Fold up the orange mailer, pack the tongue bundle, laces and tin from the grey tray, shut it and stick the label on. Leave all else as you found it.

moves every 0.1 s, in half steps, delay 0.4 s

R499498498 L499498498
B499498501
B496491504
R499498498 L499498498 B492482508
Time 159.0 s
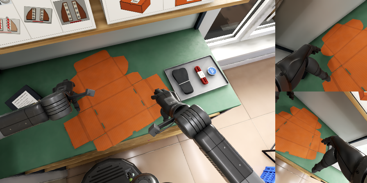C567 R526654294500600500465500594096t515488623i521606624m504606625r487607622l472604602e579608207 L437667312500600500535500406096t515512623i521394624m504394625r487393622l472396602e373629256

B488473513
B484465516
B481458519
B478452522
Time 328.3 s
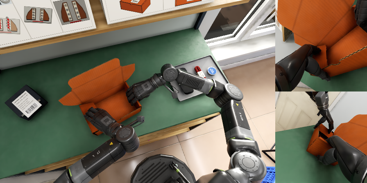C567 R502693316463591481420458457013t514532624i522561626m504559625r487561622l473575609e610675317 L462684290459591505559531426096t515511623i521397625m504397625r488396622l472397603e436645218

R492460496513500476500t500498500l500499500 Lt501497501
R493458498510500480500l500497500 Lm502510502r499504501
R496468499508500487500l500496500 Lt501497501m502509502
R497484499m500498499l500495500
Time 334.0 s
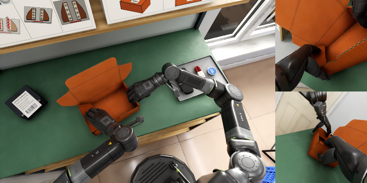C567 R502689315458588478423452457006t515539623i521560625m504559625r488561622l472572609e610676317 L462685290461592504559529425096t515510623i521397625m504398626r488393621l472397603e436645218

L490526495r498522504
Rl500498500 Lr498523504
Lr498524504
Lr499525504
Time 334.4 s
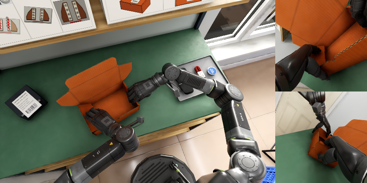C567 R502689315457588477424452457006t515539623i521560625m504560625r488562622l472573609e610676316 L463686290459591505559530425096t515510623i521397625m504396626r487391620l472397603e436646218

R497522510
R497524510 L489526493r499526504
R497530510492502507500 L489528493r499527505
R499538509493502509500 Lr499528505
R497542510 L489530493r500529505
R497546510r500495498l501498500 Lr500530504
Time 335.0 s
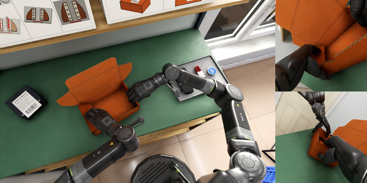C567 R502689315457587478423452458006t515539623i521560625m504560625r488562622l472575609e611677316 L463686290459591505559530425096t515510623i521397625m504396626r487392620l472397603e436646218

R496550508496502499500
R496554508497502497500 Lr500532504
R494558506498502494500
R494562506498502494500t502519492l500498500 L485522495
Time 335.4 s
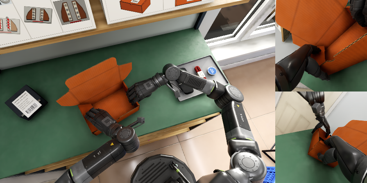C567 R503689315455586477425450458006t515540622i521562626m504560625r488563622l472576609e611677316 L463686290458591505558531425096t515510623i521397625m504396626r487391621l472397603e436646218

R495502504500500500500 L495502504500500500500r496517501
Lr495512500
Lr496505500
Rt503520492i500484495r501494498 Lr497498499
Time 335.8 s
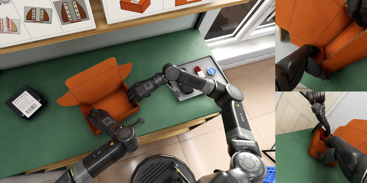C567 R503690315458588479423453457005t516542621i521563626m504561626r487564623l472577609e610677316 L463688290460592504558529424096t515510623i521397625m504396626r491406624l472397603e436647218

Lr497493500
R499506498497500503500t502514495i500489497m500495498r500496499 Lr497494499
R494510500498492501500t501504498i499497499m500499499r500499500l500499500 Lr497489500
R485514501503486497500t500499500i499501500m500501500r500501500l500501500 Lr497487500
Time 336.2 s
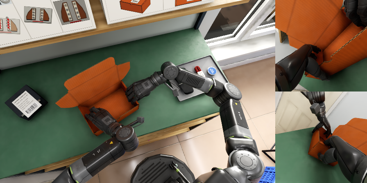C567 R502689316460589480422455456005t515541622i520560625m504561626r487564623l472576609e610676317 L463688291459591505557530423096t515510623i521397625m504396626r487417624l472397603e436647218

R485518499510488488500t500498500i499501500m500501500r500502500l500502500 L495500491r498486500
R490520495515494478500t499497501i499501500m500502500r500503500l500503500 L496492489
R494516494516500473500t499498500i500501499m500503500r500503500l500504500 L497482486r499491498
R494512494518502472500l500501500e472466512 L498474482r499493498
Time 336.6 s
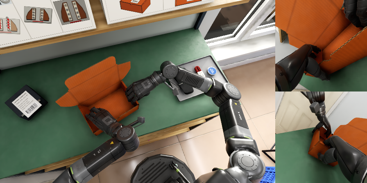C567 R501689316461590478423456453006t515541622i521561626m504562626r487564623l472576609e608676317 L463688291459591505557530424096t515510623i521397625m504396626r487410624l472397603e436647218

R493510492522500471500l500499500e466462512 L496466478r500494498
R493510492521500469500t500498501i500501500l500496500 L495466474502498499500r501498499
R493516492521500469500t501495501r500499499l500495500 L494472460511498502500r502501500
R494520494518500474500t501494502r500498499l500495500 L495484444522496503500e479496459
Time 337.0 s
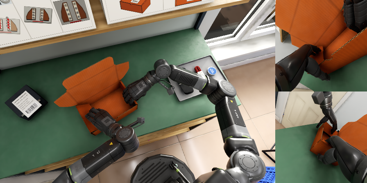C567 R500693316477596487419474447012t514537622i520564625m504564626r487567623l472580609e602672319 L463686289460591505558529424096t515510623i521397625m504396626r486397623l472397603e436646218

R497522497511500483500m500501500l500495500 L494490436527496505500r501502500e477490453
Rl500495500 L492492443525500504500e480480450
R505522502501500496500i500503502m500503501l500495500 L488496462515514501500e474488433
Ri500505503l500496500 L486498479506530500500e472500415
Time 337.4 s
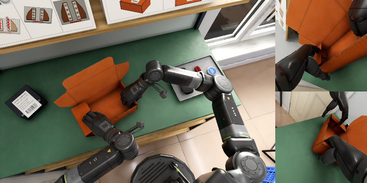C567 R499694315497600501416498445014t515534623i521563624m504564625r487567622l472575609e594665321 L462679283459591509558534426096t515510624i521396625m504396626r487394621l472397603e434643214

R505522502m500504502 L484502485501538497500e469516396
Ri501506502 L483500487501540497500t500499501i500502501m500502500r500502500l500501501e475520388
L480498492501542497500
Ri501507502 L480498497501542497500t500497501i500505501m500502500r500503500l500502501
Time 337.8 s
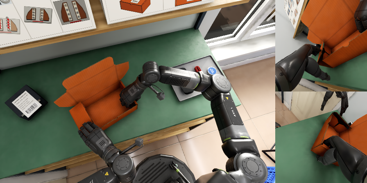C567 R499694315501600503416503445017t515530624i521562624m504563625r487566622l472569609e591663322 L460678273458587525554546429096t515510623i521396625m504396626r487396621l472397603e429640202

Ri500508502 L480496499501540497500t500495501i500503501m500499500l500501501
L481498500499540498500t500488502i500505501m500501500r500504500l500502501
Ri500509502 L480496503499542498500t501476502i500511502m500505500
Ri500509503 L479496506501542496500t501477501i500512502m500506500r500503500l500502501
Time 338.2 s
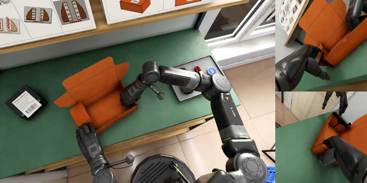C567 R499694315501600503416503446018t515530624i521562625m504565625r487566622l472568609e591663322 L456678272469588536532546417096t515509624i521397625m504398625r487398621l472399604e423644180

Ri500510503 L479496507501542496500t501469498i500517501m500510500r500503500l500502501
L482498509501540496500t501477496i500514500m500509500r500504500l500503502
L484496510501536496500t501484495i500514498m500513499r500504500
Ri501511503 L484496510501534497500t499524500i501493497m500503500r500507500l500505502e503478497
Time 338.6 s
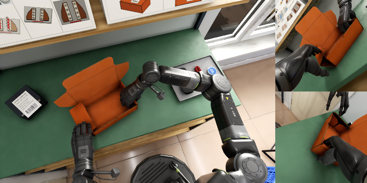C567 R499694315501600504416503446018t515530624i521562625m504565625r487566622l472568609e591663322 L453678272481588543507545411074t515492626i521406627m504400625r487401621l472402605e424645162

L484496510499532498500t498528501i501492497m500503500r500508500l500505502e501480502
Ri501512503m499502501 L485496512499530498500t498528501i501486498m500496500r500502500l500501500e497504510
Ri500512502 L488498513499530498500t499507499i500500499m500503500r500505500l500502500
Ri500513502 L488500513497534499500t500502500i500499501m500499500r500500501l500499500
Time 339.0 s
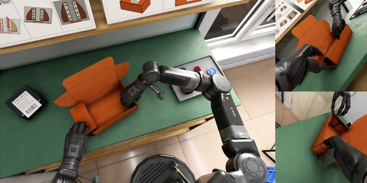C567 R499694315501600503416503446018t515530624i521562625m504565626r487566622l472568609e591663322 L450677273496589546484545412033t517466623i520423627m504413625r488406621l472406608e425644155

Rm500501500 L488496515497538497500t500498500i500504501m500502500r500502500l500499500
Ri501514502 L488496515499542496500t500498500m500501500r500501500l499497499
L491496516499542496500t500498500i500503500l500499500
Rm500500501 L492496518499542496500t500498500r500503500l500503500
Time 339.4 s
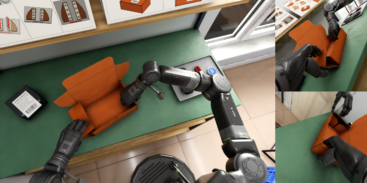C567 R499694315501600503416503446019t515530624i521562626m503566626r487566622l472568609e591663322 L447677275507589546467545417067t515494624i521412624m504413625r488412621l473413610e425643157

Ri500515502m500500501 L492496518499542496500t500491500i500505500m500503500r500503500l500504500
L491498516497542497500t501483499i500509500m500505500
Rm500499500 L491498516497540499500t501478497i499512499m500507499
Ri500515502 L496498512497526499500t500504500i500499500m500501500
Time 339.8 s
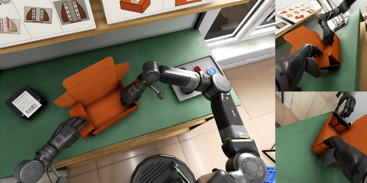C567 R499694315501600503416503446019t515530624i521563625m504566625r487566622l472568609e591663322 L445676278522589540445545430063t515492624i521415625m504414625r488414621l473411609e423649166

L499498504498512501500
Rm501499501 L500498500i500491501
Ri500514503 Li500497500
hold
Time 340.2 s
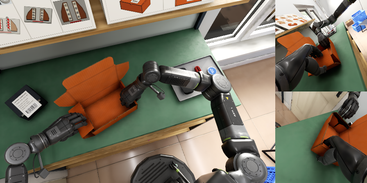C567 R499694315501600504416503445020t515530624i521564625m504566625r487566622l472568609e591663322 L443676281535589531429546447037t516475623i521425625m504420625r488416621l473415609e423652180

Rm500499501
hold
Ri500510502 L503500501
R504526501502500495500i500509502
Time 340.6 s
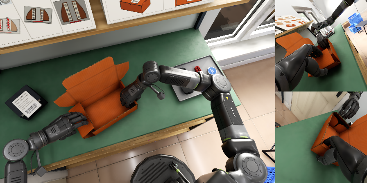C567 R499694315501600503416503445020t515530624i521566625m504565626r487566622l472568609e591663322 L443675281535589529427546449056t515489624i521417625m504417625r488416621l473415609e424652184

Ri500508502
Ri500507502m500501499 L502498499
Ri501506502
hold
Ri501505501
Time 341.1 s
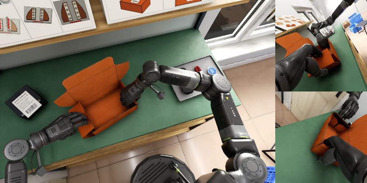C567 R499694315501600503416502446021t515530624i521569626m504564626r487566622l472568609e591663322 L443676281535589529427545449056t515489624i521417625m504417625r488416621l473415609e424652184

L501500502501498497500t500499500i500501500m500501500r500502500l500501500
Ri500504501 L498502507505498490500e501522504
L498506511507498483500t500498500r500503500l500502500
Ri500503501 L498510513508498480500t500493500i500503500m500501500e505548509
L502510512512498479500t501487499i500506500m500503500r500503500l500503500e506554506
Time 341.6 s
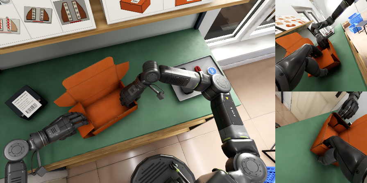C567 R498694315501600503416502446021t515530624i521568626m504565625r487566622l472568609e591663322 L443675281535589529427546449056t515489624i521417625m504417625r488416621l473415609e424652184

Ri500503500 L511514513513498478500t501480497i500511499m500506499r500502500e510560505
Ri500502500 L518514515514498480500t500503500i500501500m500502500e511554507
L525516517t499509501e510544511
Ri500501501 L528514518500500500500t499516502i500493501m500497501r500498500l500498500e508526512
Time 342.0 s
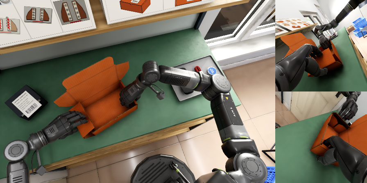C567 R498694315501600503416502446021t515530624i521567626m504565625r487566622l472568609e591663322 L443677283545582534434557450051t515485624i521419625m504419625r488419621l473417609e424658185

L524510515493500511500t500507500m500498500
Ri500501501 L520506514489502517500t500504500i500496500m500496500r500497500l500497500
Ri500500501 L513504512487506517500
L511506513487506517500i500499500
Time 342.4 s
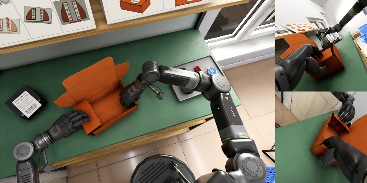C567 R498694315501600503416503446020t515530624i521567625m504565625r487566622l472568609e591663322 L447680286553574541441567454046t515483624i521422625m504421625r488421622l473419609e426669186

L510508511487504517500
Ri501499501 L512512509485502518500t500498500r500503500l500503500
L511514507486500520500t500492500i500503500m500502500r500505500l500505500
L511514507485500522500t501491500i500504500
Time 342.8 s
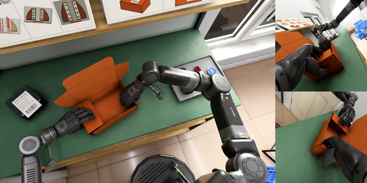C567 R498694315501600503416503446020t515530624i521567625m504565625r487566622l472568609e591663322 L449682289546582534434557451056t515488624i521418625m504417625r488418622l472416609e427667189

L510514505483500523500r500503500l500503500
Ri500499500 L508510506482500526500t500494499i500505500m500503500r500504500l500503500
L505512502482500526500t500495499m500504500r500504500l500504500
L503510503482500526500t500495499i500505499r500505500e503466520
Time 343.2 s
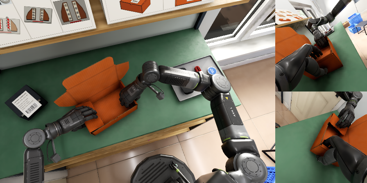C567 R498694315501600503416502446020t515530624i521566626m504565625r487566622l472568609e591663322 L451685290535591525426542447051t515485625i521419626m504418625r488421622l472419609e427663193

Ri500498500 L503508501483500525500t500494499i500504499m500504499r500502500l500503500e503466520
L500504500483500525500t500494499i500504499m500504499r500502500l500503500e505468520
L497504499483500523500t500493499i500504500r500502500l500503500
Ri500497500 L497502499481500524500t500494499i500505500m500503500
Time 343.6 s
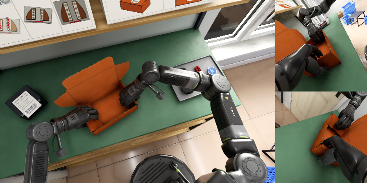C567 R498694315501600503416502446020t515530624i521566626m504565625r487566622l472568609e591663322 L451688290518598512421522443042t515479624i521423626m504422625r488425622l472423609e427658197

L500502500480500526500t500493499i500506500m500503500l500502500
L501502502483500523500m500503500l500503500
L498502501490500514500t500495499m500503500r500501500l500503500
Ri500496499 L497502497t500494499i500505499m500503500l500503500
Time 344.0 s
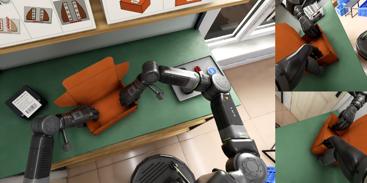C567 R498694315501600503416502446020t515530624i521566626m504565625r487566622l472568609e591663322 L450689289501600500419501442032t515473623i521427625m504426624r488427622l472427609e428651202

L497502497t500494499i500506499m500504500r500502500
Ri500495499 L495502498503500497500t500494499i500507499l500502500
L494502496512500485500t501493498i499508498m500506499
L492502494520500474500t501492498i499509498r500502499l500502500
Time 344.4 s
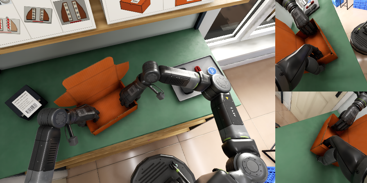C567 R498694315501600503416502446020t515530624i521566626m504565625r487566622l472568609e591663322 L449689289488599491420484443026t516470623i521429625m504428625r488428622l472430609e430647207

Ri500494500 L491500493523500469500t501491498i499510498m500506499r500502499
L492500494522500467500t501491497i500510498m500506498r500503499e488536462
Ri500494500 L492500494522500467500t501490497i500511497m500507498r500502500e491536463
L492500496520498472500t501489497i500512497m500508498l501502500
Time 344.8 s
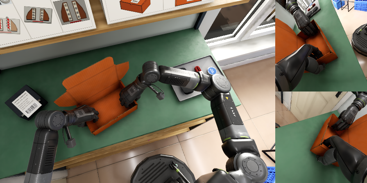C567 R498694315501600503416502446020t515530624i521566625m504565625r487566622l472568609e591663322 L449689289494600496419493442023t516467622i521430625m504429625r488429622l472432609e429648205

L495500498513498483500t501489497i500512497r500502500
Rt500501499 Lt501488497i500513497r500503499
Ri500494499 Lt501487496i499513497m500508497r500504499
Lt501486495i499514496
